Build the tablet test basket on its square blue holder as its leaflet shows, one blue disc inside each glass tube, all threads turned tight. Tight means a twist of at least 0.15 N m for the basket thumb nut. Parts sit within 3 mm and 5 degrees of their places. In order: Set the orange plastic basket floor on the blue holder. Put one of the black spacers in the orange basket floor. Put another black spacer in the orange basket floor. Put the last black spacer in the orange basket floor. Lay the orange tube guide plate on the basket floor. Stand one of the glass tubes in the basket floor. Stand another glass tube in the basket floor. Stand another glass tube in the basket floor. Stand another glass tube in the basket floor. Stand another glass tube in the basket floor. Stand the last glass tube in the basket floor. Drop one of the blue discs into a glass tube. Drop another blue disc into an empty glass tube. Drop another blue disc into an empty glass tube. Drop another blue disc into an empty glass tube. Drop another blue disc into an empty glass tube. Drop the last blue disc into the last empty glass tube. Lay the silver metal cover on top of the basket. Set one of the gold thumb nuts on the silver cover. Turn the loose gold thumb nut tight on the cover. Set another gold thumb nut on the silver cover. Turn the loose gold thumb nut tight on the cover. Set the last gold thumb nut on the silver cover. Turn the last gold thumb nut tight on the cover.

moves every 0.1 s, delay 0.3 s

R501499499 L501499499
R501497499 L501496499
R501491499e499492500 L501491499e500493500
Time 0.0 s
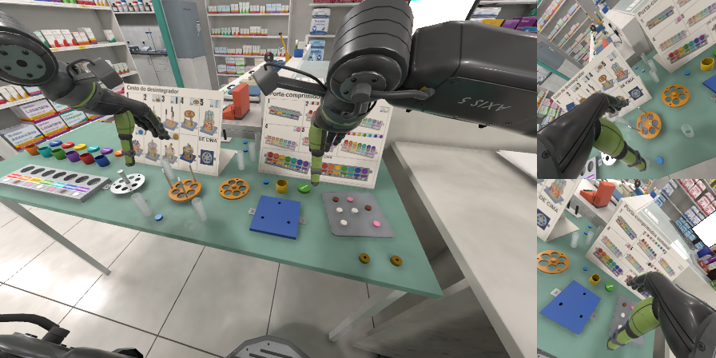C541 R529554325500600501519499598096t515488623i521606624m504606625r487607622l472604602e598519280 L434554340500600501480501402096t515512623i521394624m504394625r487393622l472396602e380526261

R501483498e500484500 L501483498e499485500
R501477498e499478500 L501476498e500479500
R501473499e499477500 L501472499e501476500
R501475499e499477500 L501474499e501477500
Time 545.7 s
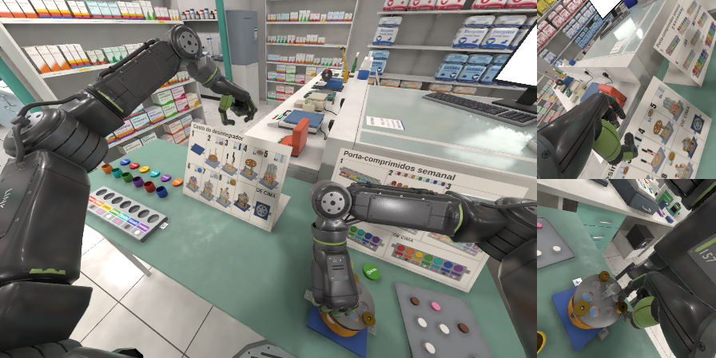C541 R537609279500600501507501400003t505535624i526559625m507545569r490542561l478541556e603561286 L482557378502600500413501452016t517475607i517431608m507456574r490459566l479461560e420537312

Rt509510497
Rt505500499i498501500
Rt503497500i499504500
Rt502496500i499505500
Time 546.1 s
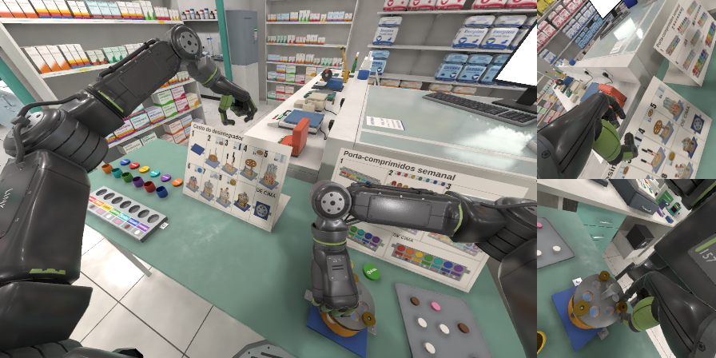C541 R537609279500600501507501400008t512531624i518563625m507545569r490542561l478541556e603561286 L482557378502600500413501452016t517475607i517431608m507456574r490459566l479461560e420537312

Rt498497500i502503500
Rt491499500i507501500
Rt486504500i513496500
Rt485507500i513493500
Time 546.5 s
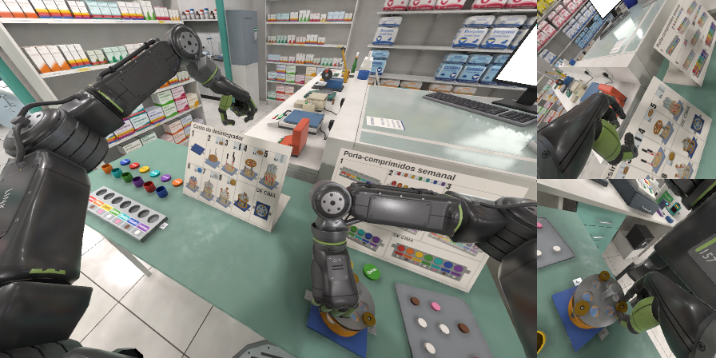C541 R537609279500600501507501400013t516528624i515566625m507545569r490542561l478541556e603561286 L482557378502600500413501452016t517475607i517431608m507456574r490459566l479461560e420537312

Rt492508500i508492500
Rt500509499i500492499
Rt507510499i495490498
Rt508510498i494490497
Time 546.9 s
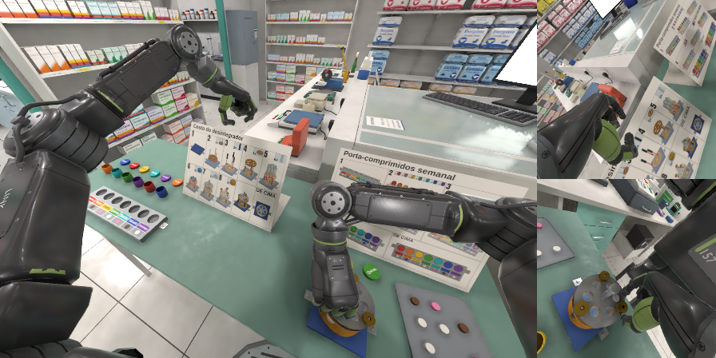C541 R537609279500600501507501400010t503530624i528564625m507545569r490542561l478541556e603561286 L482557378502600500413501452016t517475607i517431608m507456574r490459566l479461560e420537312

Rt508505500i495494498
Rt509504500
Rt510504499i495495497
Rt511505498i495494497
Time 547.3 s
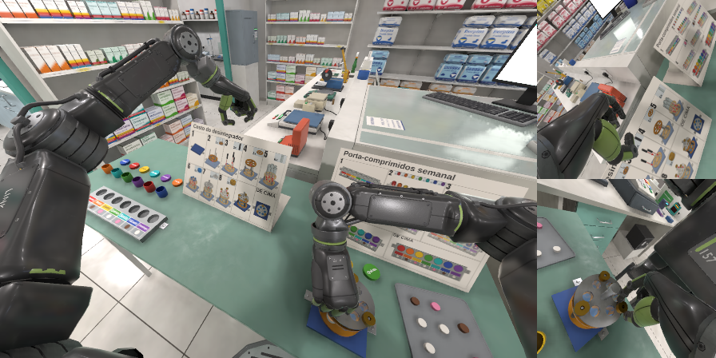C541 R537609279500600501507501400000t502537624i528557625m507545569r490542561l478541556e603561286 L482557378502600500413501452016t517475607i517431608m507456574r490459566l479461560e420537312

Rt511506498i494494497
R501500499t511507497i494493497
Rt510508497i494492497
Rt509510497
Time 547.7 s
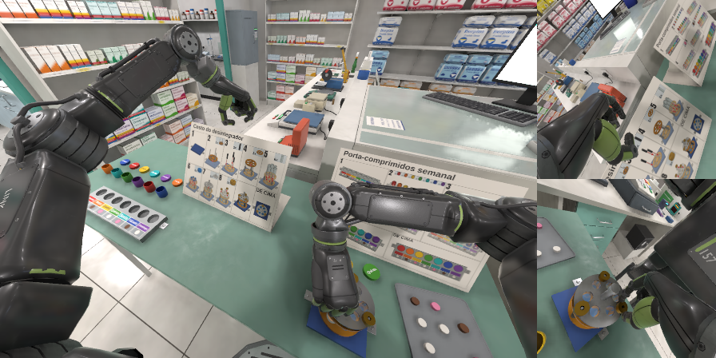C541 R537609279500600501507501400004t506534624i524560625m507545569r490542561l478541556e603561286 L482557378502600500413501452016t517475607i517431608m507456574r490459566l479461560e420537312

hold
Rt503499500i499502500
Rt502496500i499505500
Rt501496500i500505500
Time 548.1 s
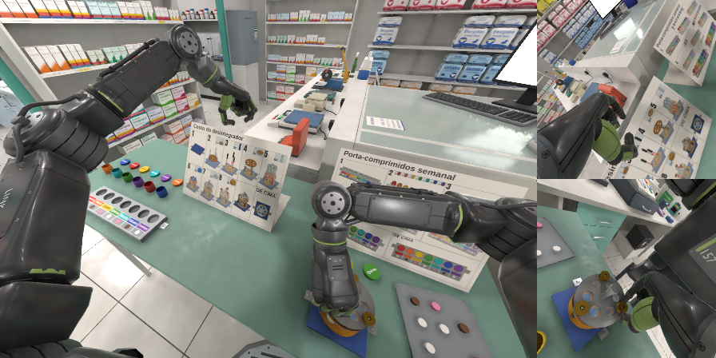C541 R537609279500600501507501400009t513530624i516563625m507545569r490542561l478541556e603561286 L482557378502600500413501452016t517475607i517431608m507456574r490459566l479461560e420537312

Rt494498500i505503500
Rt488502500i511498500
Rt485506500i514494500
Rt489508500i510492500
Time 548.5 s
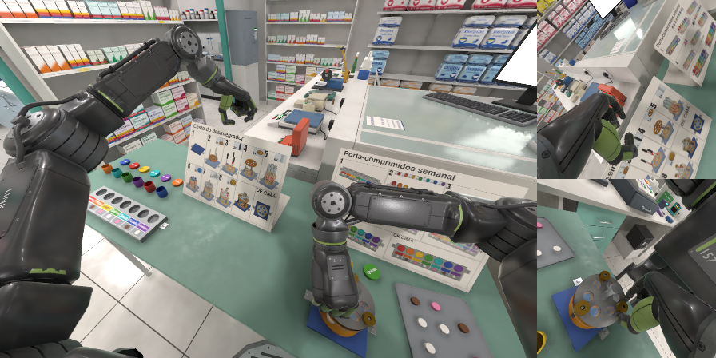C541 R537609279500600501507501400014t516527624i515567625m507545569r490542561l478541556e603561285 L482557378502600500413501452016t517475607i517431608m507456574r490459566l479461560e420537312

Rt497508499i503492499
Rt505510499i497491498
Rt508510499i494490498
Rt509506500i496493499
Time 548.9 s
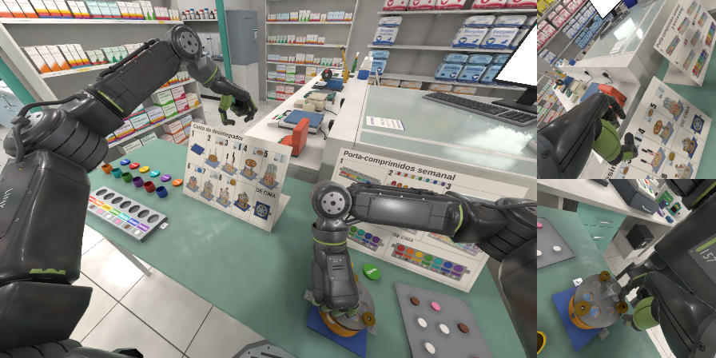C541 R537609279500600501507501400008t501531625i529563625m507545569r490542561l478541556e603561285 L482557378502600500413501452016t517475607i517431608m507456574r490459566l479461560e420537312

Ri496494498
Rt509505499i495495498
Rt510505498i495495497
Rt511506498i494494497
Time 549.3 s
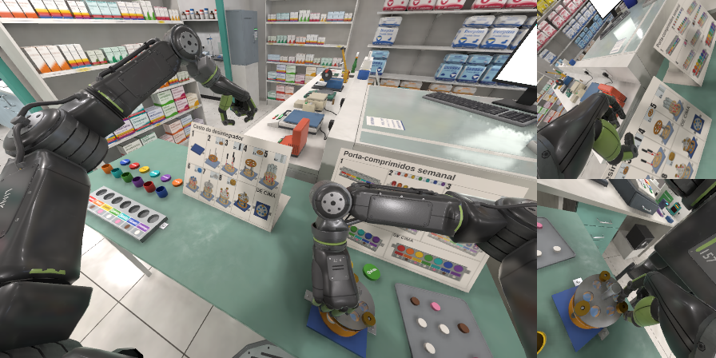C541 R537609279500600501507501400000t502536624i527557625m507545569r490542561l478541556e603561285 L482557378502600500413501452016t517475607i517431608m507456574r490459566l479461560e420537312

Rt511507497i494494497
Rt511508497i494493497
Rt510509497i496492497
hold
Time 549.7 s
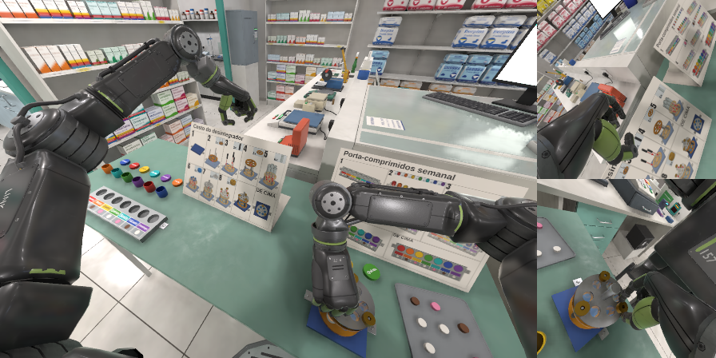C541 R537609279500600501507501400005t506533624i523561625m507545569r490542561l478541556e603561286 L482557378502600500413501452016t517475607i517431608m507456574r490459566l479461560e420537312

Rt504500500i498501500
Rt502497500i498504500
Rt502496500i499505500
Rt497497500i503503500
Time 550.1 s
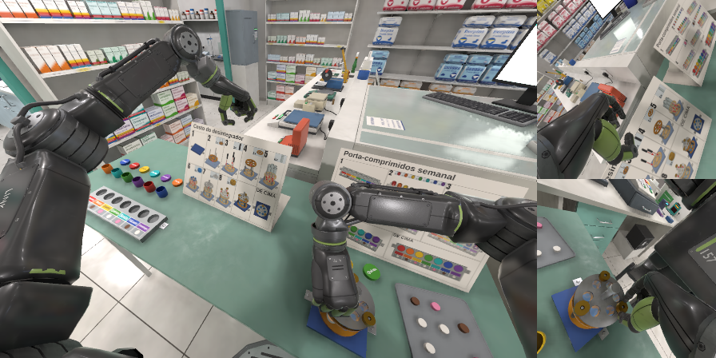C541 R537609279500600501507501400009t514531624i516563625m507545569r490542561l478541556e603561286 L482557378502600500413501452016t517475607i517431608m507456574r490459566l479461560e420537312

Rt490500500i509500500
Rt485504500i513496500
Rt486507500i513493500
Rt493508499i506492499
